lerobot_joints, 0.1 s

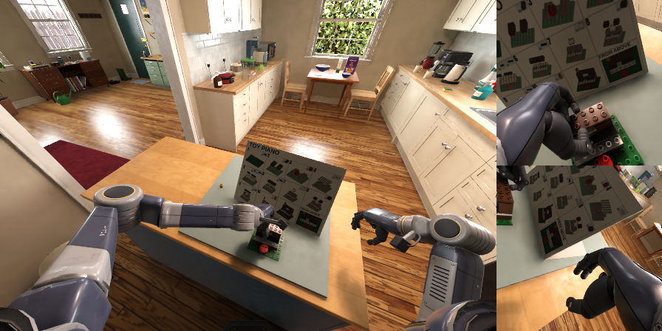R joints 91 28 -51 109 52 -96 -36, 380 -395 1014, 0 1 -100, 95 30 0, 40, tips 15 19 124, 24 74 125, 6 75 125, -10 40 66, -22 39 60. L joints 15 72 -107 93 35 -50 82, 449 -92 947, -9 -22 -97, -92 39 0, 17, tips 17 -22 107, 18 -64 109, 6 -45 65, -10 -42 58, -21 -41 53. Torso joints 685. Base. Camera 118 -3 1555, 75 -1 -66, -1 -100 0
{"right_j1.pos": 91.4, "right_j2.pos": 28.2, "right_j3.pos": -51.0, "right_j4.pos": 109.4, "right_j5.pos": 52.3, "right_j6.pos": -96.3, "right_j7.pos": -35.7, "right_grip.pos": 42, "right_thumb_x.pos": 14.9, "right_thumb_y.pos": 19.0, "right_thumb_z.pos": 124.5, "right_index_x.pos": 23.8, "right_index_y.pos": 74.3, "right_index_z.pos": 125.4, "right_middle_x.pos": 5.9, "right_middle_y.pos": 74.8, "right_middle_z.pos": 124.9, "right_ring_x.pos": -9.8, "right_ring_y.pos": 40.2, "right_ring_z.pos": 66.1, "right_little_x.pos": -21.5, "right_little_y.pos": 39.2, "right_little_z.pos": 59.8, "left_j1.pos": 15.1, "left_j2.pos": 71.7, "left_j3.pos": -107.0, "left_j4.pos": 93.2, "left_j5.pos": 35.5, "left_j6.pos": -50.0, "left_j7.pos": 82.1, "left_grip.pos": 18, "left_thumb_x.pos": 17.3, "left_thumb_y.pos": -21.6, "left_thumb_z.pos": 107.2, "left_index_x.pos": 17.9, "left_index_y.pos": -63.7, "left_index_z.pos": 108.5, "left_middle_x.pos": 6.1, "left_middle_y.pos": -44.5, "left_middle_z.pos": 65.3, "left_ring_x.pos": -9.6, "left_ring_y.pos": -42.1, "left_ring_z.pos": 58.3, "left_little_x.pos": -21.4, "left_little_y.pos": -40.9, "left_little_z.pos": 52.6, "t1.pos": 685.4, "forward.pos": 0.0, "left.pos": 0.0, "turn_left.pos": 0.0}

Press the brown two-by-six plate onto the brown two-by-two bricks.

{"right_j1.pos": 91.4, "right_j2.pos": 28.2, "right_j3.pos": -51.0, "right_j4.pos": 109.4, "right_j5.pos": 52.3, "right_j6.pos": -96.3, "right_j7.pos": -35.7, "right_grip.pos": 42, "right_thumb_x.pos": 14.8, "right_thumb_y.pos": 19.2, "right_thumb_z.pos": 124.5, "right_index_x.pos": 23.3, "right_index_y.pos": 74.8, "right_index_z.pos": 125.4, "right_middle_x.pos": 5.8, "right_middle_y.pos": 74.9, "right_middle_z.pos": 124.8, "right_ring_x.pos": -9.8, "right_ring_y.pos": 40.3, "right_ring_z.pos": 66.1, "right_little_x.pos": -21.3, "right_little_y.pos": 39.2, "right_little_z.pos": 59.8, "left_j1.pos": 15.1, "left_j2.pos": 71.5, "left_j3.pos": -107.2, "left_j4.pos": 92.8, "left_j5.pos": 35.6, "left_j6.pos": -49.4, "left_j7.pos": 81.5, "left_grip.pos": 2, "left_thumb_x.pos": 16.6, "left_thumb_y.pos": -23.7, "left_thumb_z.pos": 105.9, "left_index_x.pos": 18.9, "left_index_y.pos": -57.5, "left_index_z.pos": 105.8, "left_middle_x.pos": 6.1, "left_middle_y.pos": -44.5, "left_middle_z.pos": 65.4, "left_ring_x.pos": -9.7, "left_ring_y.pos": -42.3, "left_ring_z.pos": 58.2, "left_little_x.pos": -21.1, "left_little_y.pos": -40.8, "left_little_z.pos": 52.6, "t1.pos": 685.4, "forward.pos": 0.0, "left.pos": 0.0, "turn_left.pos": 0.0}
